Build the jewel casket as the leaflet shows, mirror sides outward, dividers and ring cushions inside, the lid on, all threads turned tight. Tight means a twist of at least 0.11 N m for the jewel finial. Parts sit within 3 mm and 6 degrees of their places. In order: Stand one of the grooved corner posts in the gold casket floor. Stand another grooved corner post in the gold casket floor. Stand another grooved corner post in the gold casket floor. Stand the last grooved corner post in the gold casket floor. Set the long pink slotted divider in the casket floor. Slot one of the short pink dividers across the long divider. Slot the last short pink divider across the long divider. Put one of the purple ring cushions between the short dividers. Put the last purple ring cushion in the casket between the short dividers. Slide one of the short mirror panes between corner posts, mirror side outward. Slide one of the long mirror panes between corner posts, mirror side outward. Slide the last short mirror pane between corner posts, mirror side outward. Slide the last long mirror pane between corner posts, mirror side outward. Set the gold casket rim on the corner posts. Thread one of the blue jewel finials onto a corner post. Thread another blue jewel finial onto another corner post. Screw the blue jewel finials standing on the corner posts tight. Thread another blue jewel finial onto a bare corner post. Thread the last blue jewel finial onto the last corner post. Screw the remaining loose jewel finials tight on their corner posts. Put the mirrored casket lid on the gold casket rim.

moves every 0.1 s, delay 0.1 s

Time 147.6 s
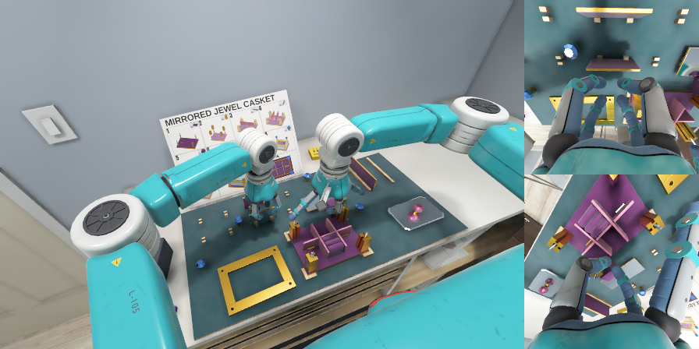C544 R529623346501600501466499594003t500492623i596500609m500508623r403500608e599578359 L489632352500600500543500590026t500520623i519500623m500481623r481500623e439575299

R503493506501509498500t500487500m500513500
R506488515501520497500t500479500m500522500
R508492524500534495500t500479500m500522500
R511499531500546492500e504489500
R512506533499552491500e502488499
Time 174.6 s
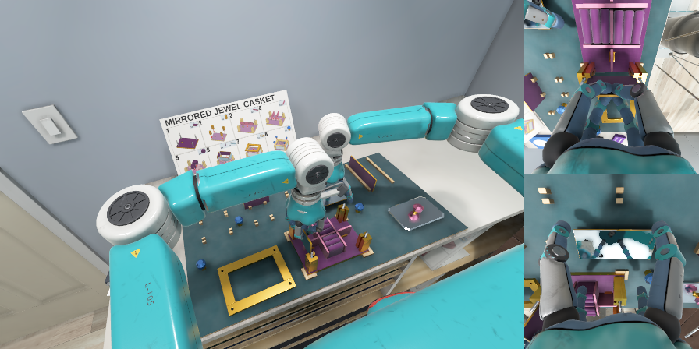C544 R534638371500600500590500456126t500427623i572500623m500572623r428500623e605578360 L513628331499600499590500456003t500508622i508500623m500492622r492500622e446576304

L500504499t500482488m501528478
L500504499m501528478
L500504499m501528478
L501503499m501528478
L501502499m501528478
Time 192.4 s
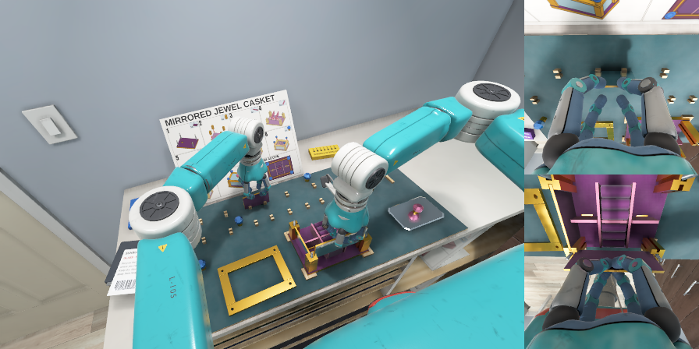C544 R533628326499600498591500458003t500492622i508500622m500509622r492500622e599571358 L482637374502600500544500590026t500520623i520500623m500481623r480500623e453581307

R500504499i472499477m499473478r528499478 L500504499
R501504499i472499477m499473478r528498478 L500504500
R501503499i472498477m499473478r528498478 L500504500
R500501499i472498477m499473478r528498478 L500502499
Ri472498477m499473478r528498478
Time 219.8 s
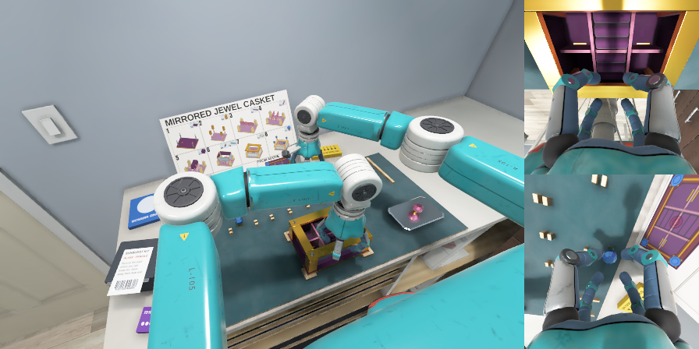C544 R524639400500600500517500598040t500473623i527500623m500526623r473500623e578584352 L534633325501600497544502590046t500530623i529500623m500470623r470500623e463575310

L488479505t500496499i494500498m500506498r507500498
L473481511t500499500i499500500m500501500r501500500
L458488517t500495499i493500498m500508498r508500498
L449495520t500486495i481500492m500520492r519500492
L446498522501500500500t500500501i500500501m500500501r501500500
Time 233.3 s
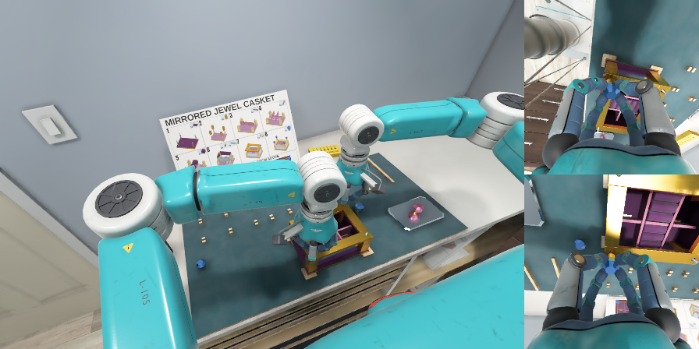C544 R543626356500600500406501535019t500483623i515500623m500515623r483500622e614578360 L517626319501600498403501522019t500516623i517500622m500484624r484500623e446568303

Ri480497489m498479488r520497489 Lm497524486
Ri480497489m498479488r520497489 Lt499488494i486500493m497518490r517500490
Ri480497489m498479488r520497489 L501498499m497518491r517500491
Ri480497489m498479488r520497489 Lm497518491
Ri480497489m498479488r520497489 Lm497518491
Rt500516492i480497489m498479488r520497489 L500499499m497518490
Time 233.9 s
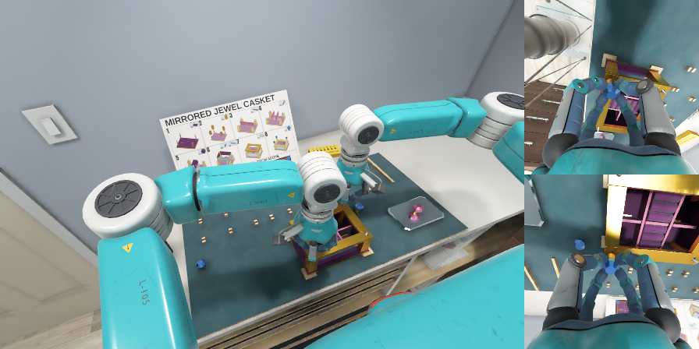C544 R543626356500600500406501535019t500483623i515500623m500515623r483500622e614578360 L517626319501600499403501522020t500516623i517500622m500484624r484500623e446568303

Ri480497489m498479488r520497489 Lm497518490
Ri480497489m498479488r520497489 L500501499m497518490
Ri480497489m498479488r521497489 L500502499m497518491
Ri481497489m498479488r521497489 L500503498m497518491
Ri481497489m498479489r521497489 L500503499m497518491
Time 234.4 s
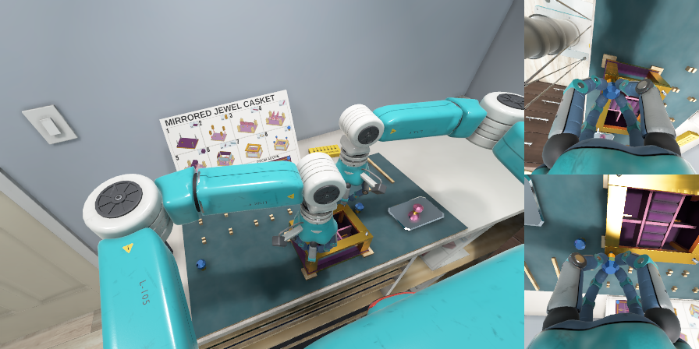C544 R543626356500600500406501535019t500483623i515500623m500515623r483500622e614578360 L517628319501600499403501522019t500516623i517500622m500484624r484500623e446569303

Ri481497489m498479488r521497488 Li486500493m497518490
Ri481497489m498479488r521497488 L500499499t499486492i483500491m497521488r520500488
Ri481497489m498479488r521497488 Lt499485492i481500490m497522487r521500488
Ri481497489m498479488r521497488 Lt499485492m497522487
Ri481497489m498480488r521497488 Lt499485492m497522487
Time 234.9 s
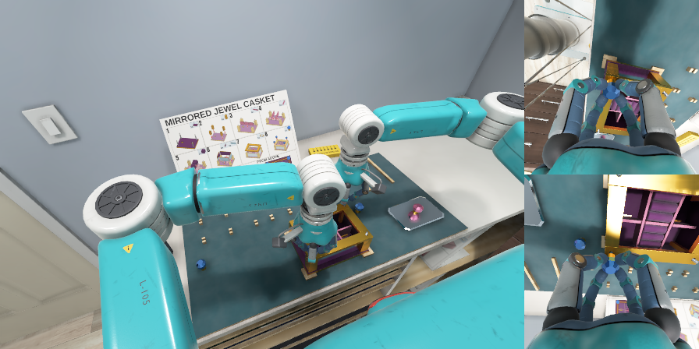C544 R543626356500600500406501535019t500483623i515500623m500515623r483500622e614578360 L517628319501600499403501522019t500516623i517500622m500484623r484500623e446569303

Ri481497489m498480488r521497488 Lt499485492i482500490m497522487
Ri481497489m498480488r521497488 Lt499485492m497522487
Ri481497490m498480489r521497489 Lt499485492m497522487
R500499500i481497490m498480489r521497489 Lt499485492m497522488
R499499500i481497490m498480489r521497489 Lt499485492m497522488
Ri481497489m498480489r521497488 Lt499485492m497522487
R499499499t500512494i486497493m498485493r516497492 L500499500t499485492m497522487
R500499498i486497493m498486493r516497492 Lt499485492m497522487
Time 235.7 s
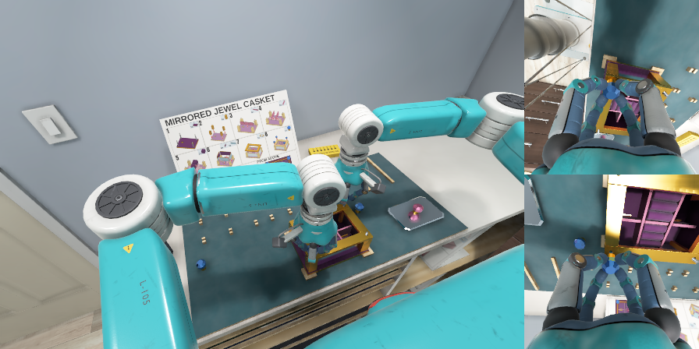C544 R542626356500600500406501535019t500483623i515500623m500515623r483500622e614578360 L517628319501600499403501522019t500516623i517500622m500484623r484500623e446569303

R501499497t500513493i486497493m498486493r516497492 Lt499485492m497522487
R502499498i486497493m498485493r516497492 Lt499488495i486500494m497518491r518500491
R502500499i486497493m498485493r516497492 Lt499488494i485500493m497519490r518500490
R502499500i486497493m498485493r516497492 Lt499486493i483500491m497521489r520500489
R501499501i486497493m498485492r516497492 Lt499484491i480500489m497523487r522500487
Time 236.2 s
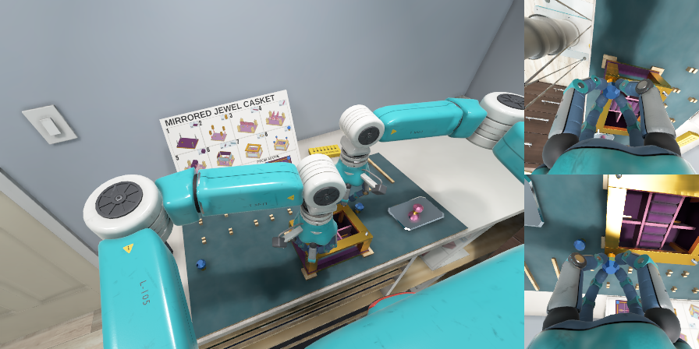C544 R543626356500600500406500535019t500483623i516500623m500516624r483500622e615578360 L517627319501600499403501522020t500516623i517500623m500484624r484500623e446569303

Ri486497493m498485492r516497492 Lt499483491i479500488m497524486r523500487
R500499502i486497493m498485492r516497492 Lt499484491m497524486r523500486
R499499501t500514493i484497492m498483491r518497491 Lt499484491m497524485
Rt500516492i481497490m498480489r520497489 Lt499486493i483500491m497521488r520500489
R499500500t500517490i479496488m498478487r522497487 Lt499487494i485500492m497520490r519500490
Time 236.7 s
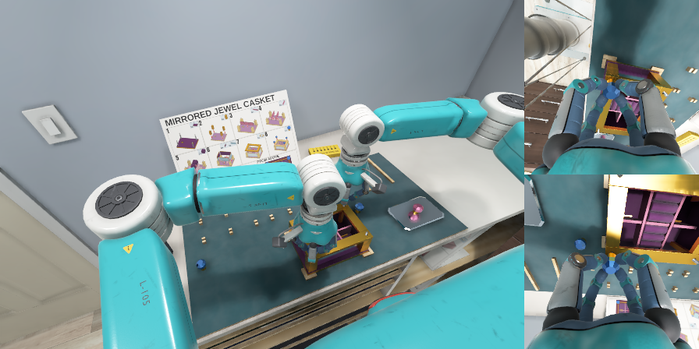C544 R543626356500600499406501535019t500483623i516500623m500516623r483500622e614578360 L517628319501600499403501522019t500516623i517500622m500484623r484500623e446569303

R500500499i479496488m498478487r522497487 Lt499488494i486500493m497518491r518500491
Rt500516491i480496488m498478487r522497487 Lt499488494m497518491
Ri480496488m498478487r522497487 Lt499488494m497518491
Ri480496489m498479488r522497487 Lt499488494m497518491
Ri480496489m498479488r522497487 Lt499488494m497518491
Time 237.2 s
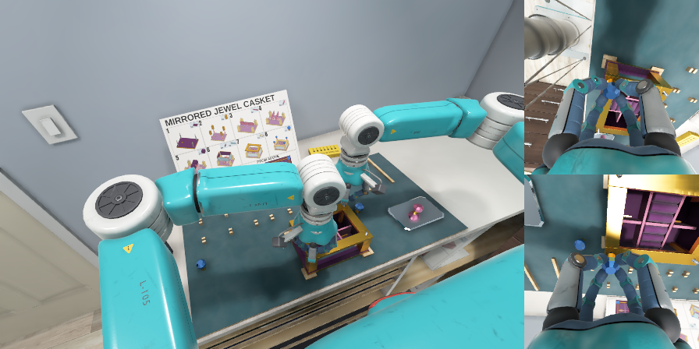C544 R543626356501600500406501535019t500483622i515500623m500515623r483500622e614578360 L517627319501600499403501522020t500516623i517500623m500484624r484500623e446569303

Ri480496489m498479488r522497487 Lt499488494m497518490
R500501500i480496489m498479488r522497487 Lt499488494m497518490
R500502499i480496489m498479488r522496487 Lt499488494m497518490
R501504499i480496489m498479488r522496487 Lt499488494m497518491
R501506499i480496489m498479488r522496487 Lt499488494m497518491
R500506500i480496489m498479488r522496487 Lt499488494m497518491
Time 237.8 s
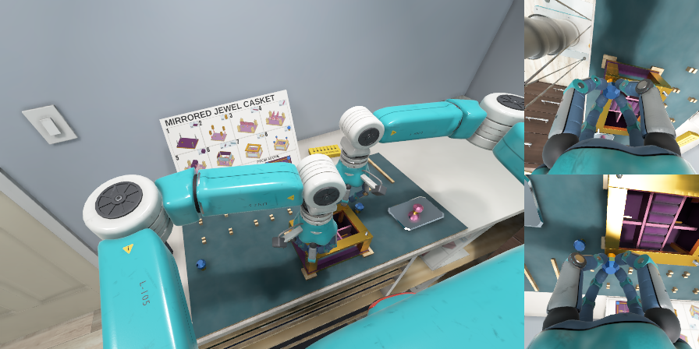C544 R543627356500600499406501534019t500483622i516500623m500515623r483500622e614579360 L517627319501600499403501522020t500516623i517500623m500484624r484500623e446569303

R500499500500500500500i480496489m498479488r521496488 Lt499487494i485499493m497519490r519499490
Ri480496488m498479488r521496488 Lm497519490
Ri480496488m498479488r521496488 Lm497519490
Ri480496488m498479488r521496488 Lm497519490
Ri480496488m498479488r521496488 Lt499487493i485499492m497519490
Ri480496489m498479489r521496488 Lt499487493m497519490
R500499501i480496489m498479489r521496488 Lt499487493i485499492m497519489
R500499502i480496489m498480489r521496488 Lm497520490r519499490
R499499503i479496488m498479488r521496488 Lm497519490r519499490
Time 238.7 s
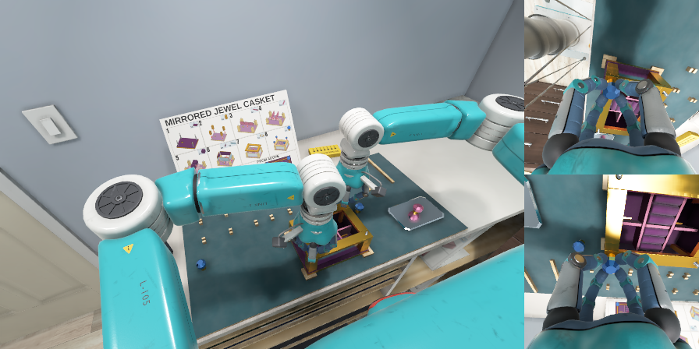C544 R543627356500600499406501534019t500483622i516500623m500515623r484500622e614579360 L517627319501600499403501522019t500516623i517500622m500484624r484500623e446569303

R498499502i479496488m498480488r521496488 Lt499487494m497519490r519499490
R498499501i479496488m498480488r520496488 Lt499487493i484499492m497520489r520499489
Ri479496488m498480489r520496488 Lt499486493i483499491m497521488r521499488
R499499500i479496488m498480489r521496488 Li483499491m497521488r521499488
R500499500i479496488m498480489r520496488 Lt499486493i483499491m497521488r521499488
R501500500i479496488m498480489r521496488 Lm497521488r521499488
R501500501i479496488m498480489r521496488 Lm497521488r521499488
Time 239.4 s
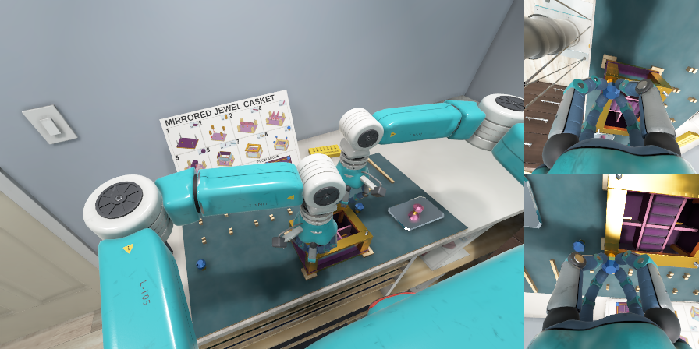C544 R543627356500600499406500534019t500483622i516500623m500515623r483500622e614579360 L517627319501600499403501522019t500516623i517500622m500484624r484500623e446569303

Ri479496488m498480489r521496488 Lm497521488r521499488
R501500502i479496488m498480489r520496488 Lm497521488r521499488
R500500503i479496488m498480489r520496489 Lt499486492m497521488r521499488
Ri479496488m498480489r520496489 Lt499486492i483499491m497521488r521499488
R499500503i479495488m498480489r520496489 Lt499484491i481499489m496523486r523499486
R499500502i479495488m498480489r520496489 Lt499484491i480499488m496524486r524499486
R500500501i479495488m498481489r520495489 Lt499484491i480499488m496524486r524499486
Ri479495488m498481490r520495489 Lt499484491i480499489m496524486r523499486
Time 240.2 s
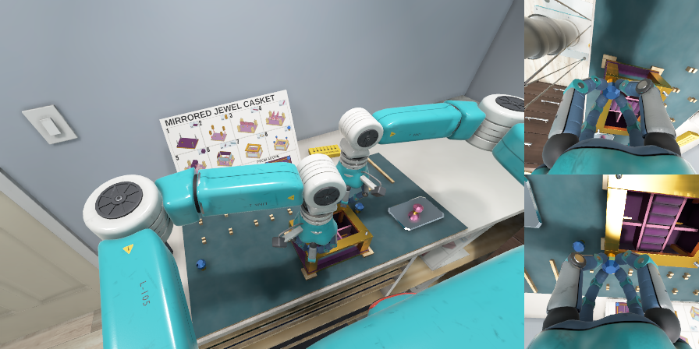C544 R543627356500600499406501534019t500483622i516500623m500515623r484500622e614579360 L517628319501600499403501522019t500516623i517500622m500484623r484500623e446569303

Ri479495488m499481490r520495489 Lt499484491i480499489m496524486r523499486
Ri479495488m499481490r520495489 Lt499484491i480499489m496524486r523499486
Ri479495488m499481490r520495489 Lt499484491i480499489m496524486r523499486
Rt500517491i479495488m499481490r520495489 Lt499484491m496524486r523499486
R500501500i479495488m499481490r520495489 Lt499484491m496524486r523499486
R500502499i479495488m499481490r520495489 Lt499484491m496524486r523499486
R500503499i479495488m499481490r520495489 Lt499484491m496524486r523499486
R500499500i479495488m499481490r520495489 Lt499487494i485499493m496519490r518499490
Ri479495488m499481490r520495489 Lt499489494i487499493m496518491r517499491
Ri479495488m499481490r520495489 Lt499488494i487499493m496518490r518499490
R500499499i479495488m499481490r520495489 Lt499488494i487499493m496518490r518499490
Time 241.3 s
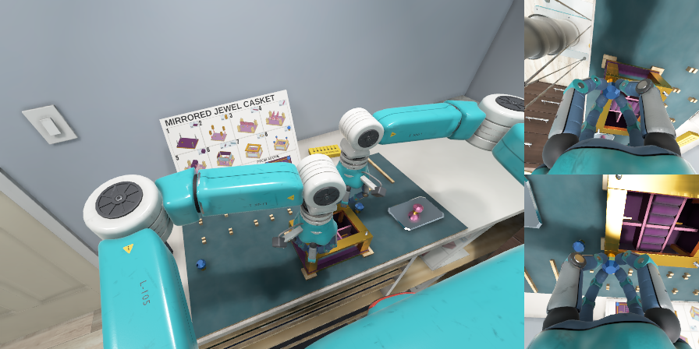C544 R543627356500600499406501534019t500483622i516500623m500515623r483500622e614579360 L517628319501600499403501522020t500516623i517500622m500484623r484500623e446569303

Ri479495488m499481490r520495489 Lt499488494i486499493m496518490r518499490
Ri479495488m499481490r520495489 Lt499488494i486499493m496518490r518499490
Ri479495488m499481490r520495489 Lt499488494i486499493m496518490r518499490
R500499499500515500500t500515492i482495490m499484492r517495491 L500499499500515500500t499488494i486499493m496518490r518499490
R500499499500538500500t500513494i486495493m499488495r514495493 L500499499500538500500t499488494i486499493m496518490r518499490
R500499499500553500500t500513493i486495493m499488495r514495493 L500499499500552500500t499488494i486499493m496518490r518499490
R500499499500557499500t500515492i486495493m499488494r515495493 L500499499500556499500t499488494i486499493m496518490r518499490
R500499499500557499500t500516491i484495491m499485492r517495491 L500499500500558499500t499487493i484499492m496520489r520499489
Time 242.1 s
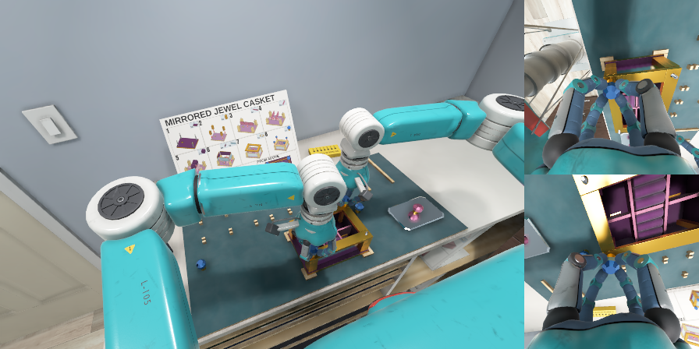C544 R543627356500600500440500580020t500483622i516500623m500516624r483500622e614578360 L517628319501600499430502571020t500516623i517500622m500484623r484500623e445571303

R500499499500557500500t500517491i481495490m499482491r519495490 L500499500501558500500t499485492i482499490m496522487r522499487
R500499499500558500500t500518489i479495488m499480489r521495488 L500499499501557500500t499484492i479499489m496525486r524499486
R500499499500558500500t500518490i479495488m499480489r521495488 L500499500501557500500t499484492i479499489m496525486r524499486
R500499499500557500500t500517490i479495488m499480489r521495488 L500499500500558499500t499484492i480499489m496524486r524499486
R500499499500557500500t500516491i480495488m499480489r521495488 L500499500500558499500t499484491i480499488m496524486r523499486
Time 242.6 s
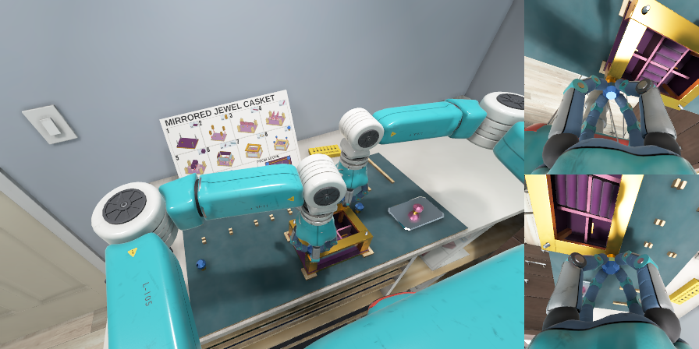C544 R543627356500600500541500591019t500483622i515500623m500516623r483500622e615577360 L517628319501600499528501596019t500516623i517500622m500484623r484500623e445574303

R499499498500558500500i480495488m499480489r521495488e500495500 L500499500501558500500i480499489m496524486r523499487
R499499498500558500500i480495488m499480489r521495488 L500499500501558500500t499484492i480499489m496524486r523499487e499502500
R499499498500557500500t500517490i480495488m499480489r521495488 L500499500500558499500t499484491i480499489m496524486r523499486
R499499499500557500500i479495489m499479489r521495489 L500499500500557499500t499484492i480499489m496525486r524499486
R499499499500558500500i479495488m499479488r521495488 L501499500501557499500t499484491i480499489m496524486r524499486
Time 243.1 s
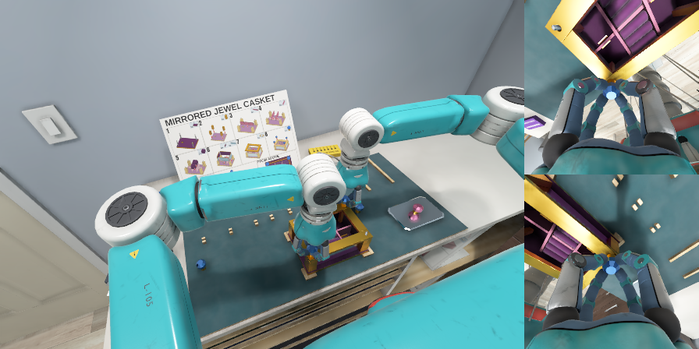C544 R543627356501600500600499509019t500484622i516500623m500516623r483500622e615574360 L516628319501600498598499521019t500516623i517500622m500484623r484500623e445576303

R499499499500558500500t500516491i479495488m499479488r521495488 L501499500501558499500i480499489m496524486r524499486
R499499499500558500500i479495488m499479489r521495489 L501499500501558499500t499484491i480499489m496524486r523499486
R499499499500558501500i479495488m499479489r521495489 L501499500501558500500t499484491i480499489m496524486r523499486
R499499499501558500500i479495488m499479489r520495489 L501499500501558500500t499484491i480499489m496525486r523499486
R499499499501557500500i479495488m499479489r520495489 L501499500500557499500t499484491i480499489m496525485r523499486
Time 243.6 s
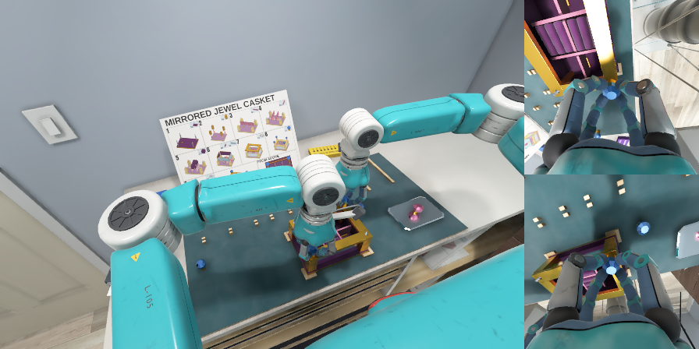C544 R543627355501600499555499417019t500483622i516500623m500516623r483500622e615573359 L516628319501600499565499424019t500516623i517500622m500484623r484500623e445578304

R499499499500557500500i479495488m499479489r520495489 L501499500500557499500t499484491i481499489m496524485r523499486
R499499500500558500500i479495488m499479489r520495489 L501499500500558499500t499484491i481499489m496524486r523499486
R499499500500558500500i479495488m499479489r520495489 L501499499500558499500t499484491i481499489m496524486r523499486
R499499500501557500500t500515492i479497488m499480489r520497489 L501499499500558499500t499485492i481499490m498523487r522499487
R499499500501557500500t500508497i490498496m499490496r510498496 L502499499501558500500t500492497i491499496m498512495r511499495
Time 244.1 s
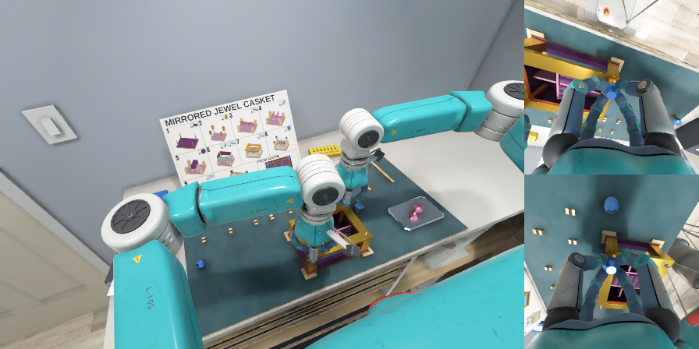C544 R543627355501600499454500411019t500483622i516500623m500516623r483500622e615571359 L516628319501600499466499406019t500516623i517500622m500484623r484500623e445581304

R499499500500558500500t500499500i500500501m500500501r500500501 L501499499501557500500t500501500i500500501m500501500r500500501
R499499500500543500500t500499500i501500500m500502500r498500500 L501499499500543500500t500502500i502500500m500499500r499500500
R500499500500520500500t500498499i502500499m500503499r497500499 L501499499500520500500t500503500i503500500m500497500r498500500
Rt500497499i503500499m500504499r496500499 Lt500503499i503500499m500496499r497500499
Rt500494500i508500499m500509500r494500500 Lt500507499i508500500m500491499r492500499
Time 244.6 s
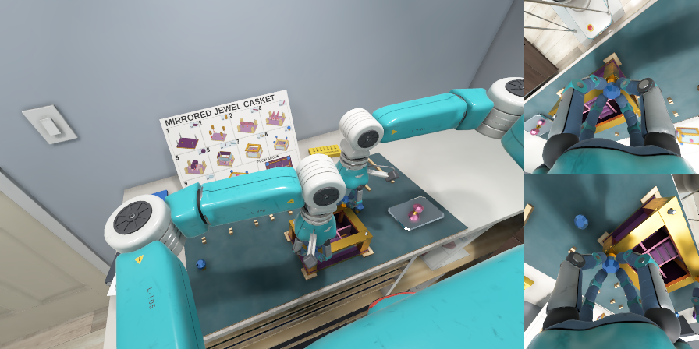C544 R543627355500600499407500463025t500480622i519500623m500518623r480500622e615570359 L517628319501600499413500451026t500520623i520500623m500481624r481500624e446581304

R500499499500485500500r495500501 L501499499500485500500i506500500m500493499r492500499
R500499499500462500500m500505500r496500501 L500499499500462500500t500504500m500495500r494500500
R500499500500447500500e499501500 L500498500500448500500
R500498500500443501500 L500498499500443500500
R500498499500443501500 L500499499499442500500
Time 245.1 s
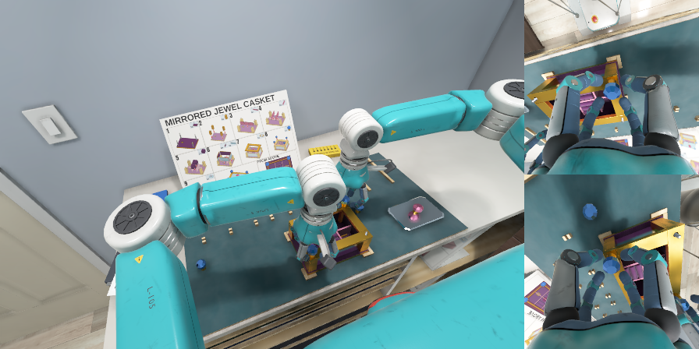C544 R543628356501600499443500418037t500475623i526500623m500525623r475500623e614571359 L517628319501600499453500412038t500526623i525500623m500475623r474500623e446580304

R501498499501443500500 L500499499499443500500
R501498499501442500500 L500499500500443500500
R501499499500442500500 L500499499500442501500
R500499499499443501500 L501499499500442501500
R500498499500443501500 L501498499500443500500
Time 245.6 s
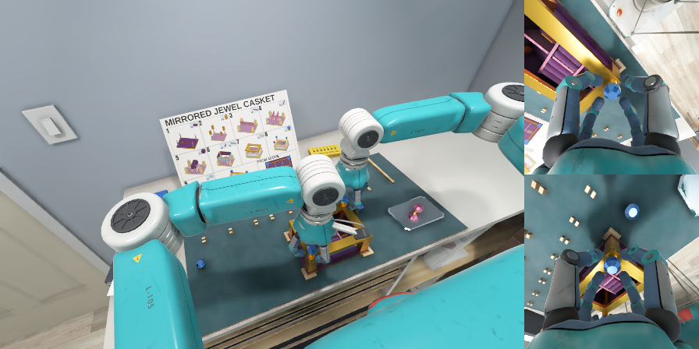C544 R543628356501600500544499410037t500475623i526500623m500525623r475500623e615574360 L516628319501600499555499416038t500526623i526500623m500474623r474500623e446579304

R500498499500442500500 L500498499500443500500e499493499
R500499499500442500500 L500498499500442500500
R501499499500443501500 L500499499500442500500
R501499499500443501500 L500499499500443500500
R500498499500442500500 L500499499500443501500
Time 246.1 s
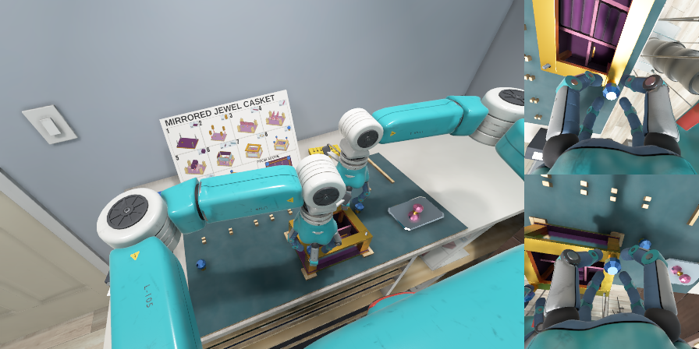C544 R543627356500600500600500494037t500475623i526500623m500525623r475500623e615576360 L517628319501600499600499507038t500526623i526500623m500474623r474500623e445576303

R500498499500442500500 L501499499500442501500
R500498500500443501500 L501498500500442500500
R500499499500443501500e501500500 L501498500500443500500
R500499499500442500500 L500499499499443500500
R501498499500442500500 L500499498499442500500
